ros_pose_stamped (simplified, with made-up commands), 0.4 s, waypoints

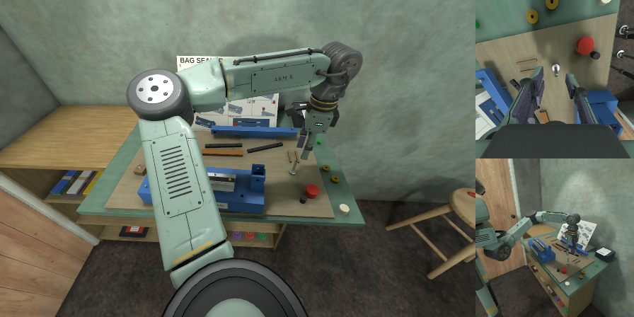R 638 -224 130, -1 1 -100, -96 26 1, 39. Base. Camera 236 -3 520, 69 -2 -73, -4 -100 0
pose: {position: {x: 0.6380, y: -0.2235, z: 0.1301}, orientation: {x: -0.606, y: 0.795, z: 0.006, w: 0.001}}
gripper: {position: 0.0392}
base: {forward: 0.0000, left: 0.0000, turn_left: 0.000}

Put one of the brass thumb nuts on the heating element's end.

pose: {position: {x: 0.6592, y: -0.3364, z: 0.0545}, orientation: {x: -0.591, y: 0.807, z: 0.000, w: 0.001}}
base: {forward: -0.0002, left: 0.0001, turn_left: 0.000}
